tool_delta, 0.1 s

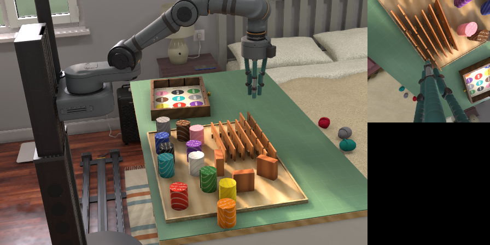R 216 671 1602, -2 100 1, -94 -1 -33, 24. Base. Camera 861, -2 44 90, 100 5 0

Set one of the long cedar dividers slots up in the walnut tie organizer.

R523497541500501514500
